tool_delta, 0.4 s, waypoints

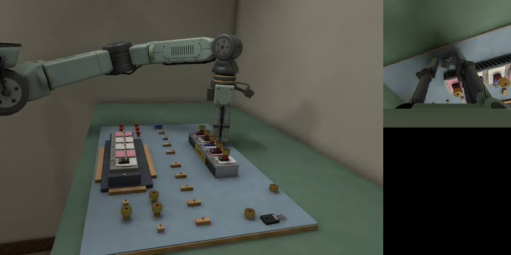R 97 248 763, 0 100 -1, -6 -1 -100, 39. Base. Camera 292, 1 29 96, 100 -5 0

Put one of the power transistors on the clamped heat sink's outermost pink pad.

R499500514500500499500 B500500500
